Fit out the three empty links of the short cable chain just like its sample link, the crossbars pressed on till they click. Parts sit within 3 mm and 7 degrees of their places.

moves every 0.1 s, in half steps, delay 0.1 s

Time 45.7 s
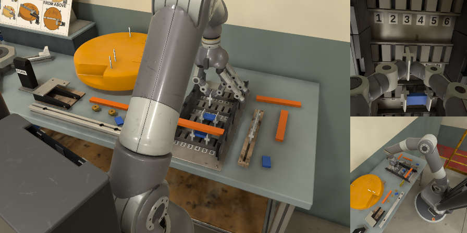C539 R533644466508600497592492461003t500485676i530614666m500511678r470616665e505536381

R501510497
R499508498
R500510500
R500510500
R500512500
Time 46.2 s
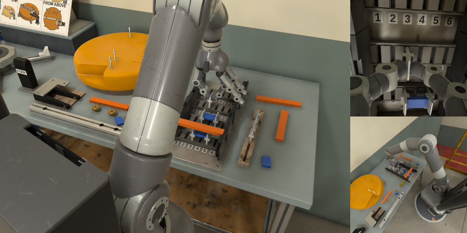C539 R533647466507600497592492461003t500485676i530614666m500511678r470616665e505537381

R500510500t500501499i500504497m500498499r500502498
R500506500t500501500i500502499m500499500r500501499
Rt500499500i500501500m500501500r500501500
Rt500498500m500502500
Rt500496500i500499501m500503500
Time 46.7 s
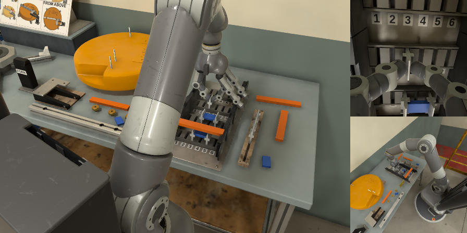C539 R533649466507600497592492461005t500485676i530615665m500513679r470615666e506537382

Rm500503500r500501500
Rt500498500i500504497m500503500r500504497
Ri500507494r500506495
Ri500508494r500506495
hold
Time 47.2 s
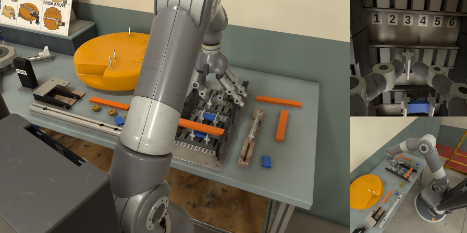C539 R533649466507600497592492461011t500481676i530617663m500516679r470619662e506537382

Ri500505495r500505496
Ri500504496
hold
R500498500r500502498
R500490500
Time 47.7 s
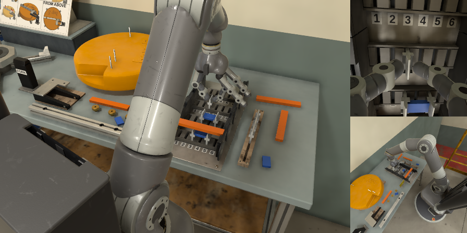C539 R533649466507600497592492461011t500481676i530624657m500516679r470623659e506537382

R500476500r500503497
R501456497
R503440492
R512450478504500494500
R521472457509500490500t500498500m500502500
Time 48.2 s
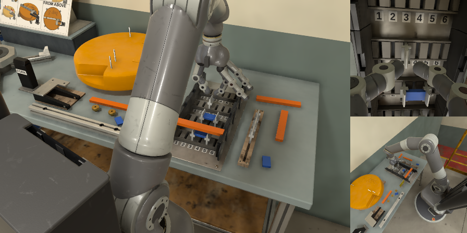C539 R534638465508600498592492461011t500481676i530624657m500516679r470622659e502533376

R531488429514500486500
R542496407518500482500
R546498397522500480500
R550500395521500478500
R550500395521500478500
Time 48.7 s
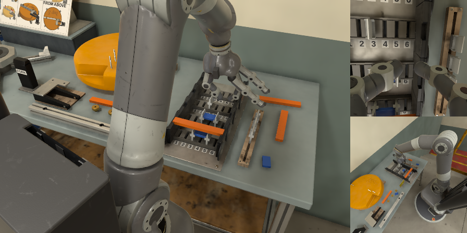C539 R545636442524596514590484460015t500480676i530624657m500518679r470622659e488524351

R545500399519500479500
R538502413517500482500
R531506433514500486500
R519514462507500491500
R507518484503500497500
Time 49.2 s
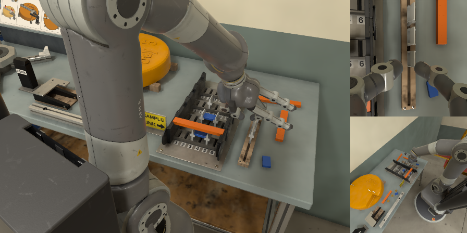C539 R556637420539587529587476457015t500480676i530624657m500518679r470622659e476522336

R503512497
hold
hold
hold
R503500503493500505500
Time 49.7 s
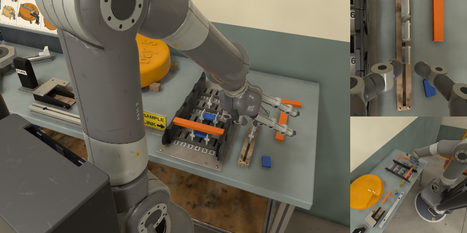C539 R556639419539587530587476457015t500480676i530624657m500518679r470622659e476522337

R509502507486500512500
R517510515473502524500
R524518521462502535500
R524532522463502537500
R520546518468502533500t500502500m500497500r500502498
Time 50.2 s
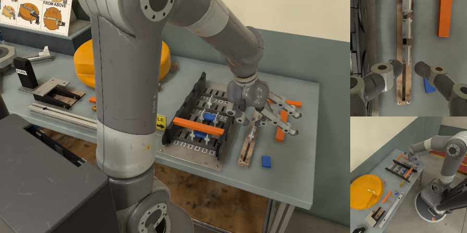C539 R559641421524596512590483460015t500480676i530624657m500518679r470622659e488523348

R511542511480500519500t500506500m500494500
R504528505492500508500m500494500
R499510498t500506500m500493499
R500502500t500506500m500493499
Rt500501499m500498499
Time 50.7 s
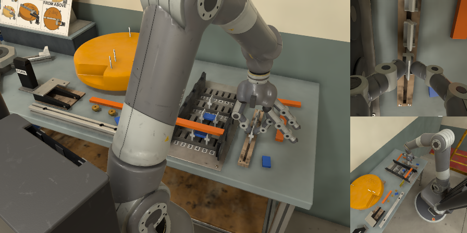C539 R562650423508600497592492461003t500485676i530624657m500512679r470621660e503528361

Rt500502499i500497503m500496498r500501499
Ri500496504r500499500
Rt500502499i500494505
Ri500494505r500500499
R500492500
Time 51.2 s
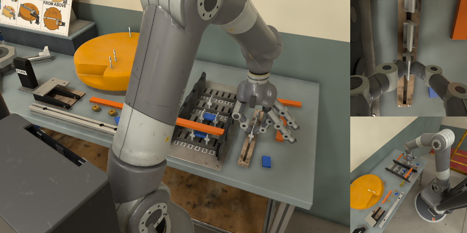C539 R562650423508600497592491461003t500485676i530619662m500511678r470616664e503528361

R500482500i500497503r500504497
R501452502
R498420505i500499500
R487410527i500502498
R475414556
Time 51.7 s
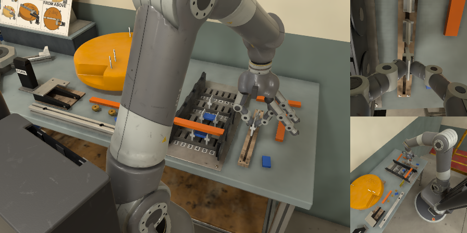C539 R562639424508600497592491461003t500485676i530615665m500511678r470618663e499527358

R463442584i500499501
R454472603
R451506611e529524560
R451532611e532530567
R459560588
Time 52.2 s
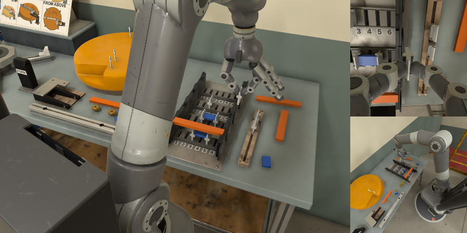C539 R550628450508600496592491461003t500485676i530615665m500511678r470619662e502531370

R469580562
R483570533
R496544510
R500520500
hold
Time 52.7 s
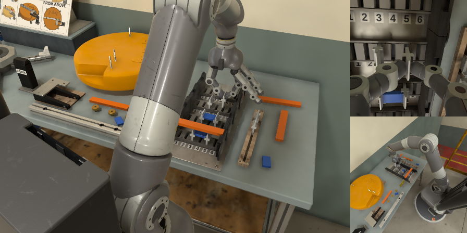C539 R544643462508600496592491461003t500485676i530615665m500511678r470619662e506536379

R500502500
hold
hold
R501504497
R501510497
R501510497
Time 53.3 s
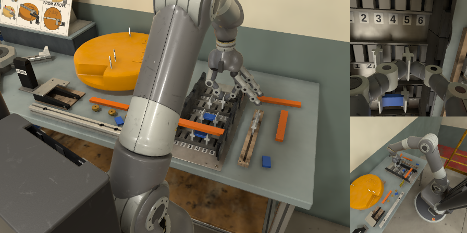C539 R544645461508600497592491461003t500485676i530615665m500511678r470619662e506536379

R499508498
R500508500
R500510500
R500512500
R500512500i500500499m500497499
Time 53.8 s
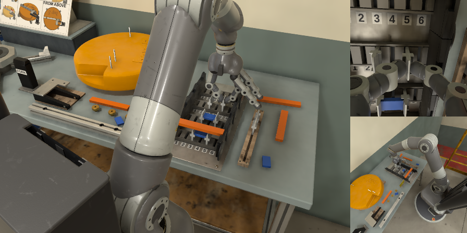C539 R544647461508600497592491461003t500485676i530615665m500511678r470619662e506537380

R500508500t500501500m500499500
Rt500499500i500501500m500501500
Rt500498500i500501500m500502500
Rt500497500m500503500
Rt500496500m500503500
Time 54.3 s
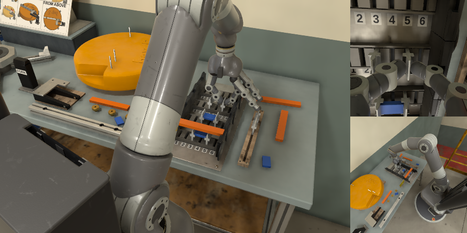C539 R544649461508600497592491461006t500484676i530615665m500513679r470619662e507537381

Rt500498500i500503498m500503500r500502498
Ri500506495r500504497
Ri500507494r500504496
Ri500506495r500505496
hold
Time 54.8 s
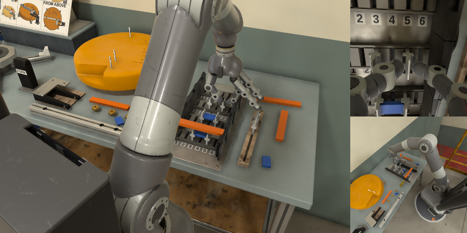C539 R544649461508600497592491461011t500482676i530620661m500516679r470621660e507537381

Ri500502498
hold
Ri500501499
R501494497i500503497
R499486498
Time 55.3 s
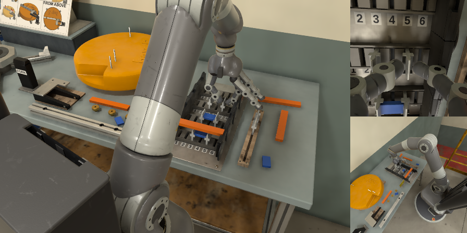C539 R544649461508600497592491461011t500482676i530622659m500516679r470624657e506537380

R500468500
R500452500
R500454500i500504496
R500468500
R501486502
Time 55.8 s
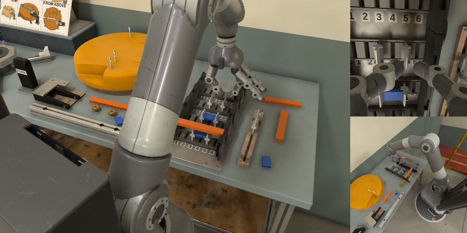C539 R544639461508600497592491461011t500482676i530622659m500516679r470624657e504535377

hold
hold
hold
Rt500494502m500506501
Rt500475507m500526506
Rt500448506m500552505
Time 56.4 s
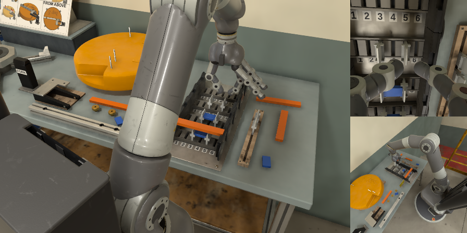C539 R544638461508600497592491461027t500474679i530622659m500525681r470624657e504535378

Rt500439499m500561498
Rt500449493m500547493
Rt500470493
Rt500485495
Rt500493497
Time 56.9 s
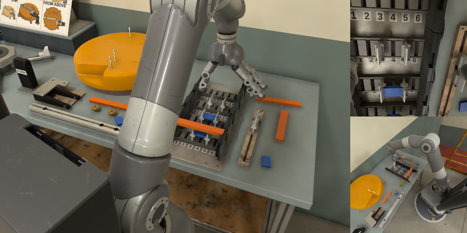C539 R544638461508600497592491461152t500412678i530622659m500588679r470624657e504535378

R499498498t500499499i500503498m500499500
R501488497t500508499m500490500
R501476493t500511500m500488500
R509472470503498497500t500510499m500490499
R518476439506494493500t500508499m500490499
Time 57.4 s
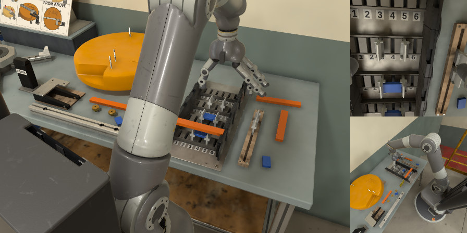C539 R545635460508600497592491461137t500418677i530624657m500578679r470624657e504534376

R527482407511492489500t500507499m500489499
R532492388512490487500t500506500m500488500
R534498378511488485500t500507499m500487500
R535500375510488483500t500508500m500487501
R535500375510490483500t500508500m500487500
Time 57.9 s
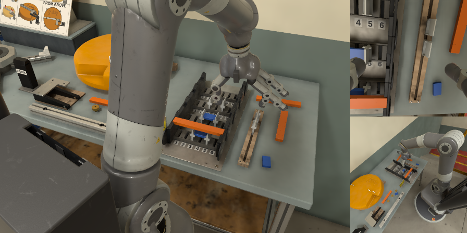C539 R554632429522597510594482470105t500430676i530625657m500558678r470624657e488523348

R535500375510490483500t500509500m500488500
R533506380510490483500t500509500m500488494
R532512388509492485500t500510500m500488488
R524534417506494489500t500510500m500487484
R514562451501498493500t500510500m500489488
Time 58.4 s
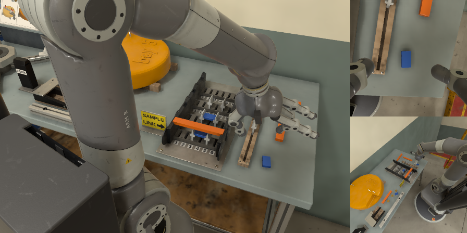C539 R563635398534591522593471476071t500442676i530625657m500537666r470624657e472523331

R507564480498500496500t500510499m500490494
R502546495499500498500t500511492m500491498
R499524498t500512487m500494499
Rt500512484m500497500
Rt500512488
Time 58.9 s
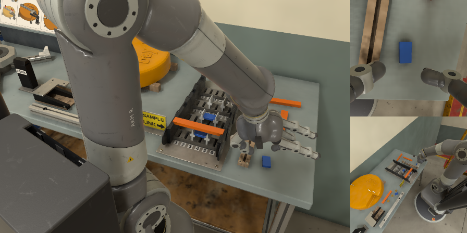C539 R564646396535591522592470476041t500461664i530625657m500525660r470624657e477522335

Rt500509494
Rt500507498
Rt500505501
Rt500500502
R503504503498500505500t500503501
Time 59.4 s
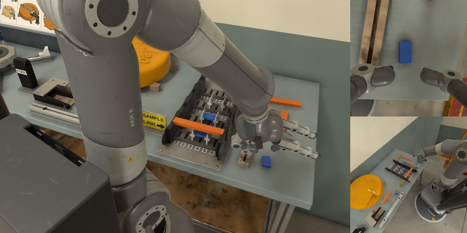C539 R564646396536591522592470476031t500471658i530625657m500525660r470624657e477522335

R509510505492500512500t500502500
R517524510484500524500
R524538516477500533500
R527548517474500537500
R521554515479500533500
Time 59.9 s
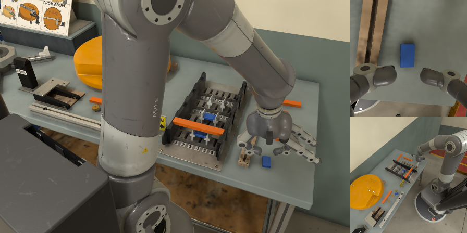C539 R568654398513599506597489479029t500473658i530625657m500525660r470624657e495524350

R515550509485500521500
R506532504493500509500
R500514500t500505500m500495500
R499508498
Rm500495500
